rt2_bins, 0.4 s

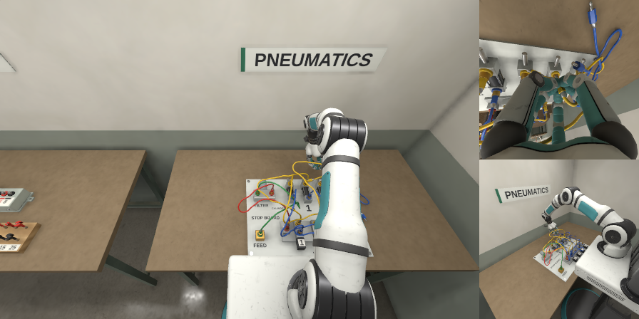R 648 -216 123, -29 -29 -91, -57 -71 41, 8, tips 0 -8 142, 9 -2 145, 10 10 144, -10 11 143, -10 -2 145. Base. Camera 21 186 933, 64 0 -77, 0 -100 0

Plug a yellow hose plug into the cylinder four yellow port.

0 93 116 123 91 149 113 197 127 133 122 127 129 125 132 126 132 123 125 130 127 128 132 128 128 128
